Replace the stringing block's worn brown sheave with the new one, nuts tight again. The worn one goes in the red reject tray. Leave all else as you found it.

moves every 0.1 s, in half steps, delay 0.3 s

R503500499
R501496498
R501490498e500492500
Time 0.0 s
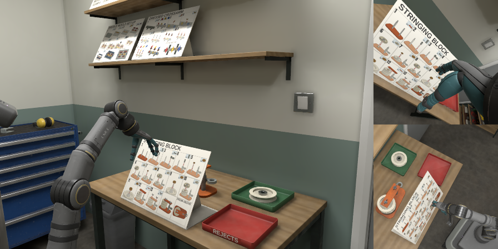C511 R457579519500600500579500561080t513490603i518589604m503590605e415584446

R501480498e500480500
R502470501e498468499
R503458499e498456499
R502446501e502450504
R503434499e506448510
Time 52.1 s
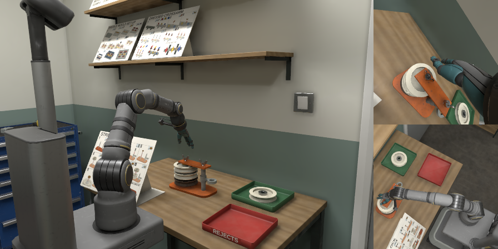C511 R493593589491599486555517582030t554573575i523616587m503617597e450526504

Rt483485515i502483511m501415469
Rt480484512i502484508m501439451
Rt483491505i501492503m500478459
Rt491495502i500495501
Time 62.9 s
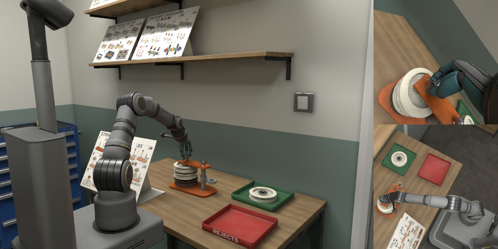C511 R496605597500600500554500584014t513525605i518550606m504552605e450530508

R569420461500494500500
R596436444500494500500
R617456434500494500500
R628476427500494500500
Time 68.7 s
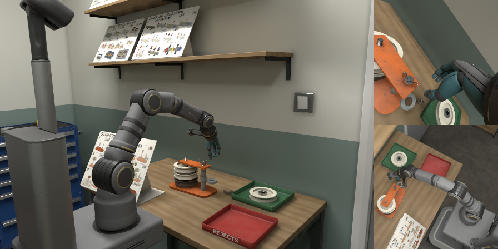C511 R527596574500600500552500585033t513516605i518562606m503562605e465526497

R474504507
hold
hold
hold
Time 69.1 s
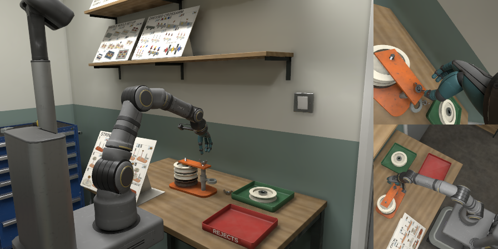C511 R518593577500600500556500583033t513516605i518562606m503562605e458523496

hold
R500510500
R500522500
R500540500
R500550500
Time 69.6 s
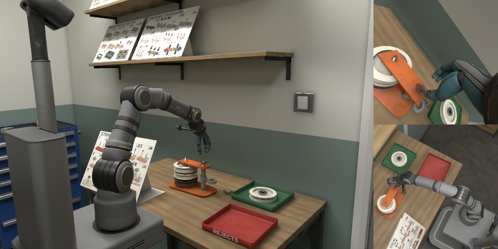C511 R517593577500600500556500583033t513516605i518562606m503562605e457523496

R500554500
R503550500
R501542498
R501530498
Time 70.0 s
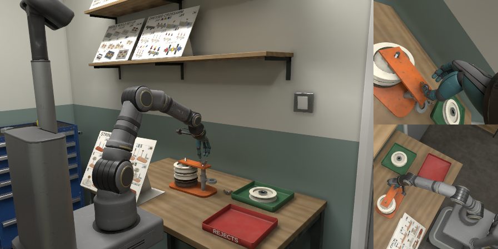C511 R517598577500600500556500583033t513516605i518562606m503562605e458523497

R500518500
hold
hold
hold
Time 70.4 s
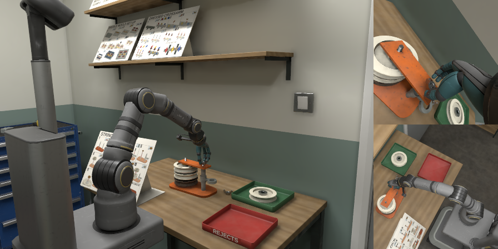C511 R517604577500600500556500583033t513516605i518562606m503562605e459525499

hold
Rt500506500i500493500m500495500
hold
Rt500506500i500493499
Rt500505500i500493499m500495500
Rt500505500i500494500m500495500
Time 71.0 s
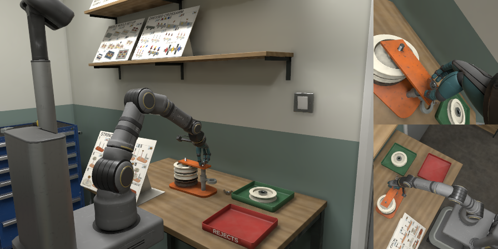C511 R517606577500600500556500583032t513517605i518561606m503562605e459525499

Rt499502500m500495500
Rt499499500m500495500
Ri500500499m500495500
Rm500495500
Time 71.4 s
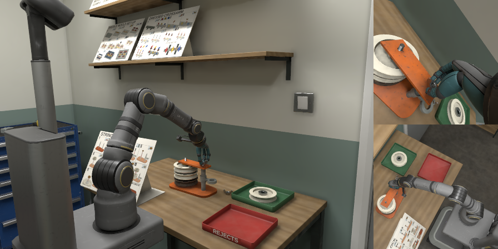C511 R517606577500600500556500583018t513523605i518552605m503555605e459525499

Rt500506499i500496499m500500499
Rt501512497i500493498m501499498
Rt501513496i499492498m501498498
R501494498t501511497
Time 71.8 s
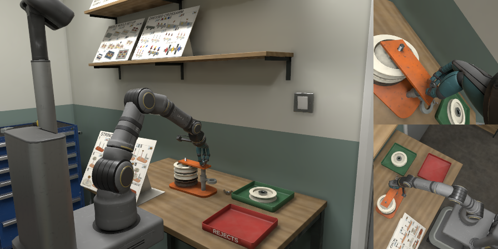C511 R517606577500600500556500583017t513521605i518551605m503551606e459525499

R501486498i499493498
R501470498
R501452498500498500500i500492498m500496499
R505434494500496500500
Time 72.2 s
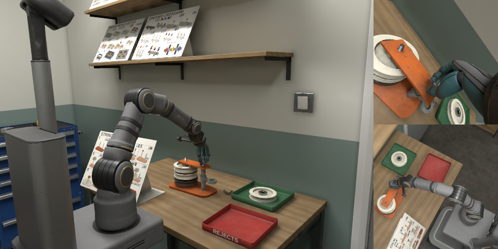C511 R517606577500600500556500583014t513524604i518550605m504552605e459525499

R509420486500492500500
R521430463500488500500
R537458430500484500500
R550502409500480500500
